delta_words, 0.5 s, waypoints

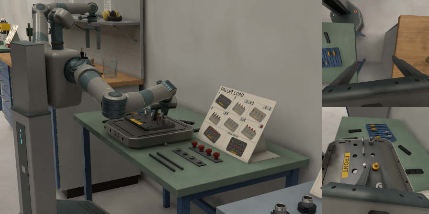R -12 593 2186, -16 71 69, 97 0 23, 36. L -461 309 2979, 0 100 0, -63 0 78, 128. Base. Camera 703, 0 24 97, 100 0 0

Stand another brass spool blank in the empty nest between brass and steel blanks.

R left 17 up 51 away 42 tipnear 11 cw 8 tipright 2 L right 0 B500500500
